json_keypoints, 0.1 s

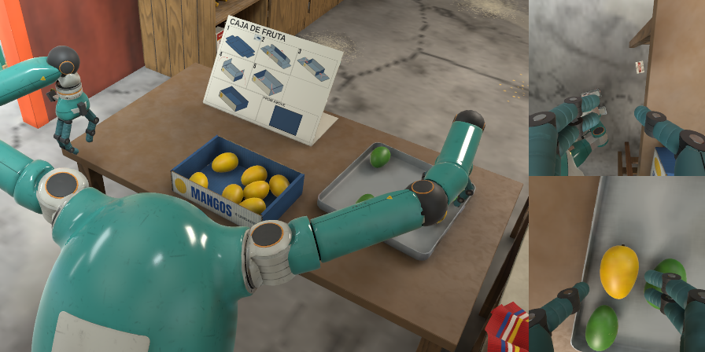R 556 -575 876, 1 1 -100, 4 100 1, 63, tips 0 -40 145, 12 39 147, -12 39 147. L 353 358 953, -1 0 -100, 95 -30 -1, 39, tips 0 29 145, 12 -27 146, -12 -27 146. Base. Camera -627 -400 1839, 74 19 -64, 29 -96 5
{"right": {"points": [555.3, -577.1, 995.5, 554.4, -616.8, 875.0, 558.0, -534.2, 876.1], "thumb": [0.0, -40.5, 145.4], "index": [11.5, 39.2, 146.6], "middle": [-11.5, 39.4, 146.6]}, "left": {"points": [354.1, 358.5, 1073.4, 381.4, 349.2, 953.2, 325.0, 366.7, 953.6], "thumb": [0.0, 28.8, 145.0], "index": [11.5, -27.4, 146.5], "middle": [-11.5, -27.5, 146.4]}, "base": [0.0, 0.0, 0.000]}

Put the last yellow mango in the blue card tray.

{"right": {"points": [554.0, -575.4, 983.6, 551.2, -610.6, 863.1, 558.8, -537.2, 864.1], "thumb": [0.0, -35.5, 145.4], "index": [11.5, 34.2, 146.6], "middle": [-11.5, 34.4, 146.6]}, "left": {"points": [354.0, 358.5, 1073.4, 381.7, 349.2, 953.2, 324.8, 366.8, 953.5], "thumb": [0.0, 28.3, 144.8], "index": [11.5, -27.0, 146.5], "middle": [-11.5, -26.8, 146.5]}}
